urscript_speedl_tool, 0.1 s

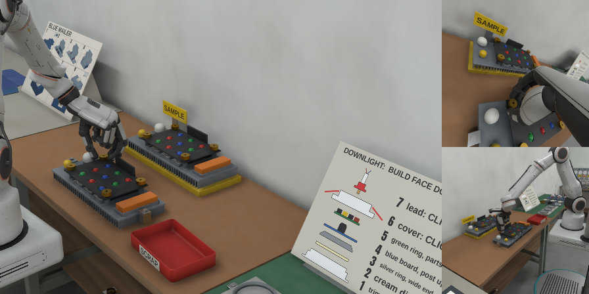R -339 831 1781, -1 100 0, 100 1 5, 26, tips 19 44 176, 33 89 177, 10 94 178, -14 61 79, -31 60 72. Base. Camera 909, 1 41 91, 100 -1 0

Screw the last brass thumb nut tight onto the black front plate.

speedl(in_tool([-0.002, 0.003, -0.001, 0.00, -0.01, -0.04]), a=5)
rq_move(205)
set_thumb([0.014, -0.017, 0.000])
set_index([0.000, 0.004, 0.010])
set_middle([0.000, 0.000, 0.000])
set_ring([0.001, -0.015, 0.041])
set_little([0.000, -0.015, 0.031])
set_base([0.000, 0.000, 0.00])
